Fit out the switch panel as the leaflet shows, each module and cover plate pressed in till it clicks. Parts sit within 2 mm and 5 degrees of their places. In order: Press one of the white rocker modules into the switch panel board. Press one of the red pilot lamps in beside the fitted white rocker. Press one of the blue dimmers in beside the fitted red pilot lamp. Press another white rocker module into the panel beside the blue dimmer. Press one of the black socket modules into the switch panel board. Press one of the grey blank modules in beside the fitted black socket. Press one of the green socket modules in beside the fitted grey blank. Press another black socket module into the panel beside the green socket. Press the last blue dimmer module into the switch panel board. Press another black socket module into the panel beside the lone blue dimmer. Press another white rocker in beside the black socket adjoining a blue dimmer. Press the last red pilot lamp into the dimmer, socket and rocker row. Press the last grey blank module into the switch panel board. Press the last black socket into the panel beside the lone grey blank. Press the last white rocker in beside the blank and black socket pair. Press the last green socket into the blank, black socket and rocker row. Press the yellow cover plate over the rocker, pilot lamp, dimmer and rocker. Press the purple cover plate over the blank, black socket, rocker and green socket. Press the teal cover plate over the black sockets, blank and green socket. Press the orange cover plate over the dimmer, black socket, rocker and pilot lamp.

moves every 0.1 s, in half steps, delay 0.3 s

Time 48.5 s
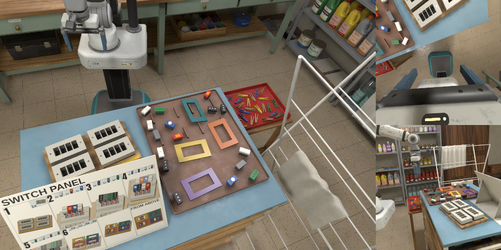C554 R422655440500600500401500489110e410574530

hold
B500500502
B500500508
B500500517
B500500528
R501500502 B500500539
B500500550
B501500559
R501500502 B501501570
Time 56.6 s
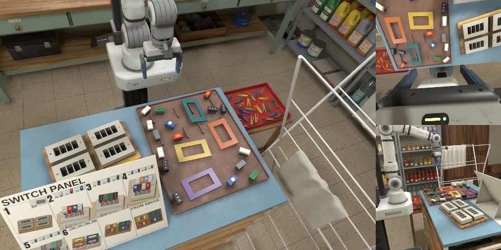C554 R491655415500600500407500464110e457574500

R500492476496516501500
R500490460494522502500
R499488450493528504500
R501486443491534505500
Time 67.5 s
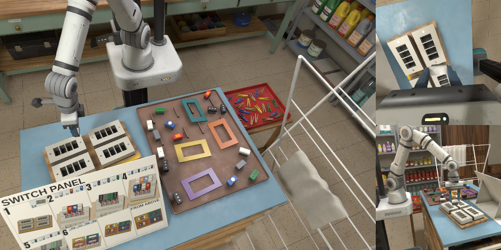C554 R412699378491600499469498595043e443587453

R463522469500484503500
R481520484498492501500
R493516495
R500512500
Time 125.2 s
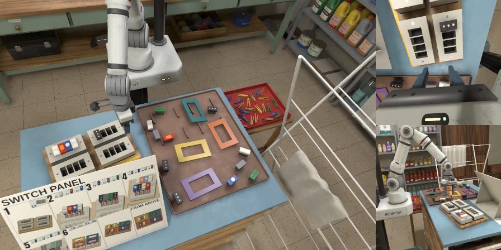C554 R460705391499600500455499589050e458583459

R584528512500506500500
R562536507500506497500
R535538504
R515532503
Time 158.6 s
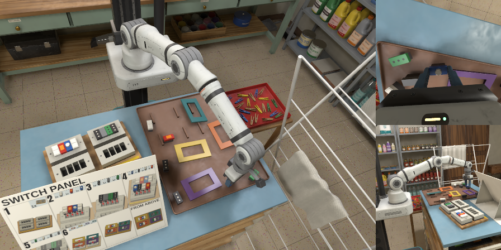C554 R565723346500600500423500436044e513645421

R489458502500504500500
R468436506500510500500
R448428510500516500500
R427430516500524500500
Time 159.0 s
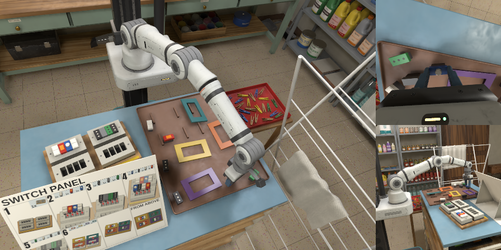C554 R565722347500600500423500437043e513644421

R411442519500530500500
R399454521501532502500
R396464524501532502500
R396474524501534502500
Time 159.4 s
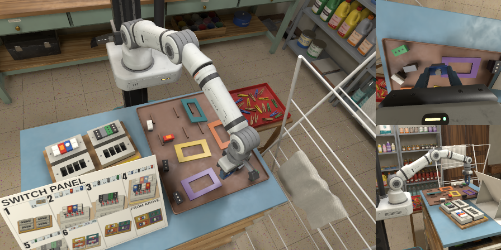C554 R557710348500600500418500443043e506628425

R395480525500534500500
R393488526500534500500
R392494528501532502500
R390498526503532500500
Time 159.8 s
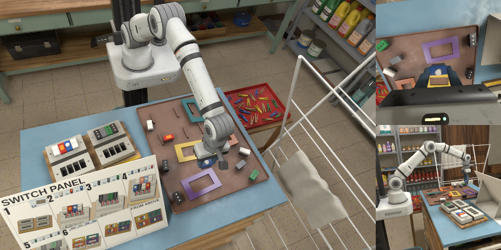C554 R536701352500600500407500464043e493610431

R392500525503532500500
R392498522500534500500
R391498518500534503500
R390500510501534502500
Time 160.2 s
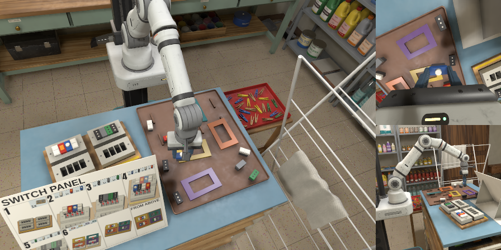C554 R511699358500600500400500491043e481599437

R389500503500532500500
R391500496500532500500
R390498489501534502500
R391502481501534502500
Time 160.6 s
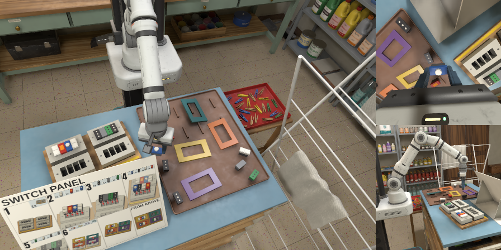C554 R488699362500600500401500516043e470594441

R391502475501534502500
R394502472500534503500
R396500468498534501500
R395502467500532500500
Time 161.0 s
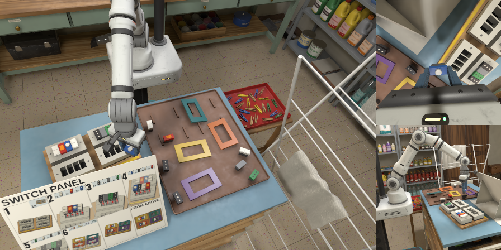C554 R464699360501600501408500540043e460593440

R393502465500532500500
R393504468498534501500
R394504472500534503500
R398506477501532502500
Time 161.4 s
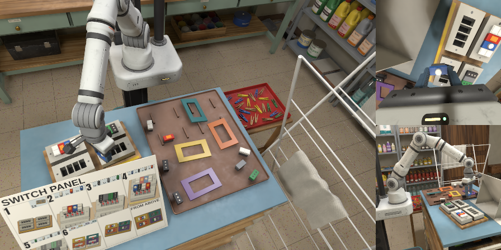C554 R442699354501600501421500561043e450597435

R406510480500528500500
R427516486498522501500
R449518493498516501500
R476516497
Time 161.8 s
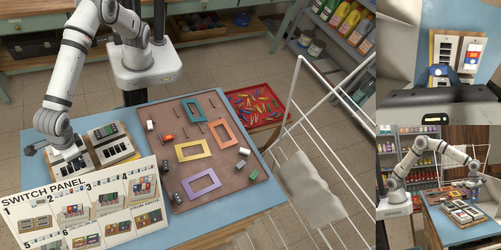C554 R420700348500600501438499578043e440604430

R493514498500502500500
R500512500
R501508502
R501506502
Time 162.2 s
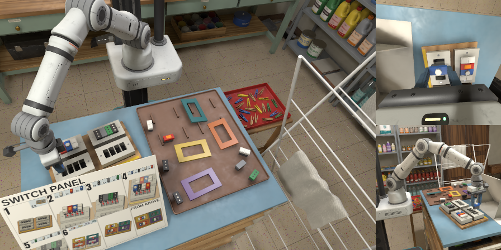C554 R408704346500600501448500585043e434609427

hold
R500502500
hold
R500500500
